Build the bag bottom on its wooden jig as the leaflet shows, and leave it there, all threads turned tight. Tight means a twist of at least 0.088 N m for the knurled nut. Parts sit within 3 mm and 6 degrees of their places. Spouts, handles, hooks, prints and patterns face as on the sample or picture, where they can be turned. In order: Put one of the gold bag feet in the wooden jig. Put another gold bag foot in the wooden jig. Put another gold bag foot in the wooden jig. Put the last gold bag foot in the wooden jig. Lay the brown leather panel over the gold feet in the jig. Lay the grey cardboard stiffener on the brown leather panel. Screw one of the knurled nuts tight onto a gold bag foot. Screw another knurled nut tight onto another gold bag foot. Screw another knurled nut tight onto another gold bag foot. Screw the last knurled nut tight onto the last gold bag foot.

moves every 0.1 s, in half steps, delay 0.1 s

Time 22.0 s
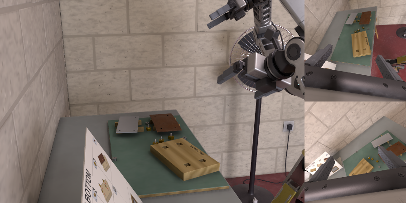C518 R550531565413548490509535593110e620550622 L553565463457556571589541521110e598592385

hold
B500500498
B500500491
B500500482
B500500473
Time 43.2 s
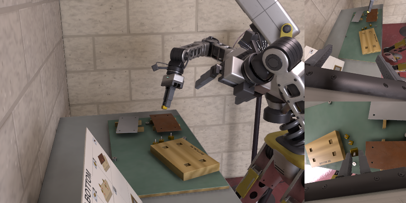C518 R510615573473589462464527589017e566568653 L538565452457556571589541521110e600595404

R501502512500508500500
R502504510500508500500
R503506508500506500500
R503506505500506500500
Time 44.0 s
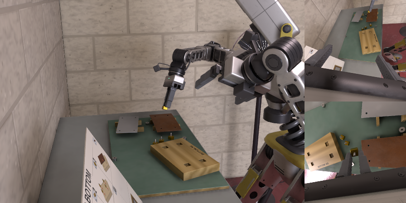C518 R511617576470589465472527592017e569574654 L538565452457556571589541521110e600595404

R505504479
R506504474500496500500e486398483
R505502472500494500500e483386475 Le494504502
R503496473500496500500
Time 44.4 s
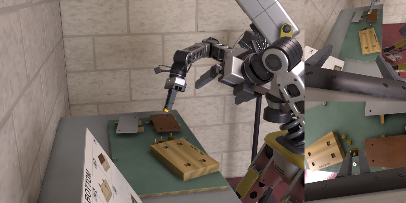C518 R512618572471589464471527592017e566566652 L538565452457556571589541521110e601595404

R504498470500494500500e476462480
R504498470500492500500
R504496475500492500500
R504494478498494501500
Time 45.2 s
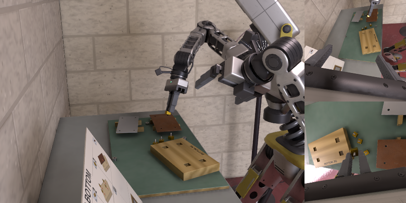C518 R513617561474589462463527589017e559548644 L538565452457556571589541521110e600595404

hold
hold
R505508514496500498500
R510514528490500497500
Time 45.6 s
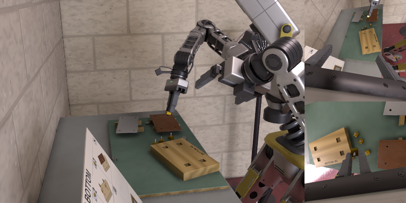C518 R513617561474589462462527588017e558547644 L538565452457556571589541521110e600595404

R511516534489498495500
R511516529490498497500
R510516525490498497500
R512514524490498497500
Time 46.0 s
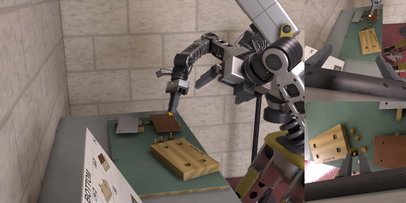C518 R515620566477587456462534586017e567566653 L538565452457556571589541521110e600595404

R512516524492498496500
R512518528492498496500
R507524541487498495500
R500534556478498493500
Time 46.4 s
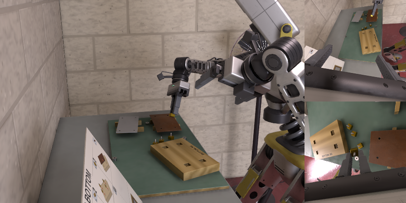C518 R518624572480583448461542582017e576597652 L538565452457556571589541521110e600595404

R464528535482500495500
R423512498493500500500e445480502
R423500474504500502500
R453498465508502501500
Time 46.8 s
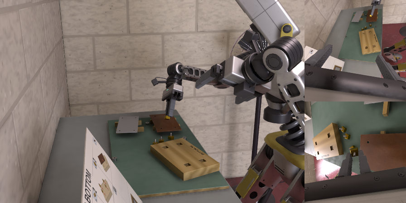C518 R513629579483577438462552576017e579605649 L538565452457556571589542521110e600595404

R471498462511502502500
R475500461513500501500e440492481
R489500449519498499500e432526460
R506500432527496496500e416544437
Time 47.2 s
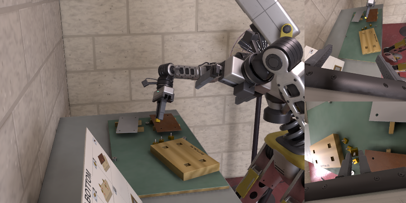C518 R502629570483582445462546580017e565599648 L538565452457556571589541521110e600595404

R514498419534494496500e401540415
R518498414537494496500e398534396
R518496411537494496500e399510388
R518496411535494495500e403476390
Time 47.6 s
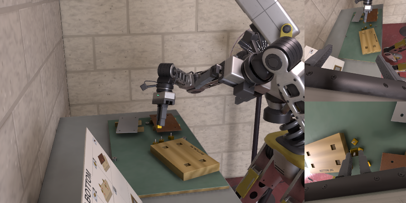C518 R505629554487593465460527587017e544608630 L538565452457556571589541521110e600595404

R519500416535494495500e415454396
R519508423534494496500e433452401
R513516442523494498500e457458428
R505528472512496499500e482476471
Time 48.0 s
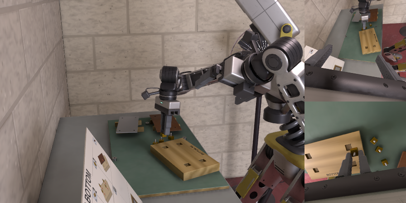C518 R508630535492599491456504590017e525601606 L538565452457556571589541521110e600595404

R501528494e497490502
hold
hold
hold
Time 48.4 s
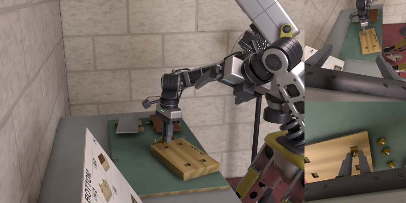C518 R509634532493600496455500589017e523597603 L538565452457556571589541521110e600595404

hold
R502510499
R502518499
R500518500
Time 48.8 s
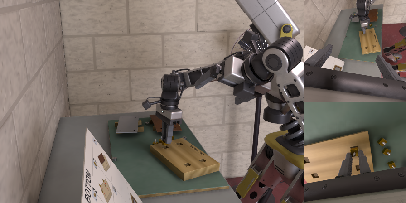C518 R509636531493600496455500589017e523598603 L538565452457556571589541521110e600595404

R500516500
R500514500
R500512500
R500508500
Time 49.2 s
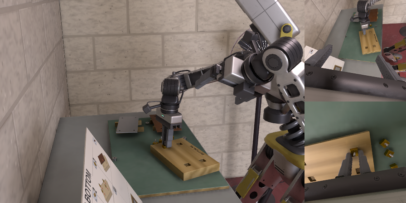C518 R509639531493600496455500589017e523599603 L538565452457556571589541521110e600595404

R500502500
hold
hold
R500502500500500500513
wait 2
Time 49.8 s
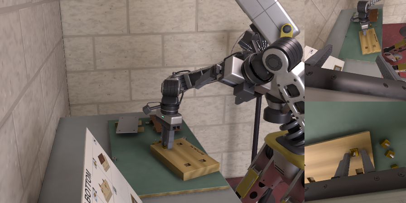C518 R509640531493600496455500589030e524600603 L538565452457556571589541521110e600595404

hold
R500492500
R500478500
R498464504498496501500e491466509
R492456510495486503500e493456522
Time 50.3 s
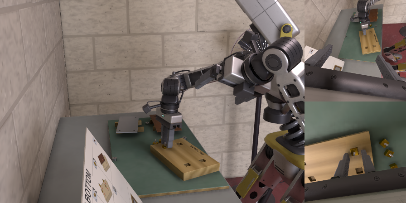C518 R509638532493600496455500589030e523599603 L538565452457556571589541521110e600595404

R487462519493478507500
R483480524491472509500
R481494525491468509500
R481500525489468508500
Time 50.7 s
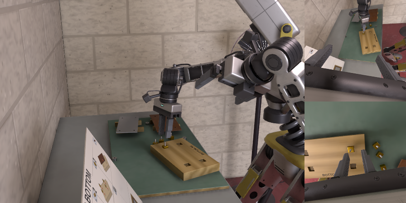C518 R507630535489599490442502581030e524592610 L538565452457556571589541521110e600595404

R481500525489468508500
R482500527490468510500
R482500527490468510500
R481502525490468510500
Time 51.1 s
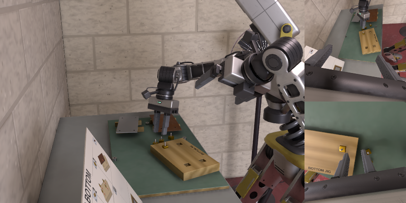C518 R503630541486597479423503564030e529592621 L538565452457556571589541521110e600595404

R483506524490468510500
R483510524490470510500
R488520521493476507500
R494528509
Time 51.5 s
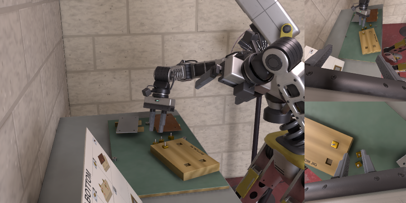C518 R499631547485594468410501544030e535592629 L538565452457556571589541521110e600595404

R498524501500496500500
R500512500
hold
hold
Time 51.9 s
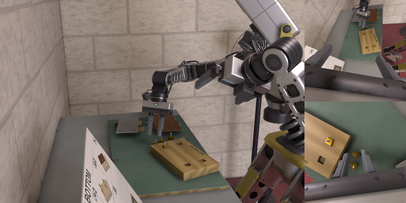C518 R498636548486593466408500539030e537593631 L538565452457556571589541521110e600595404

hold
R502512499
R502524499500502500500
R502530499
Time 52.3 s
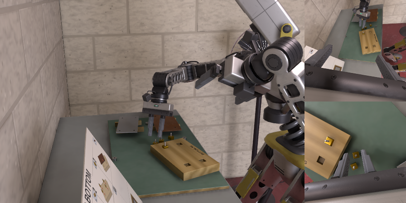C518 R498638548486593466408500539030e537594631 L538565452457556571589541521110e600595404

R502528499
R502524499
R500518500
R500510500
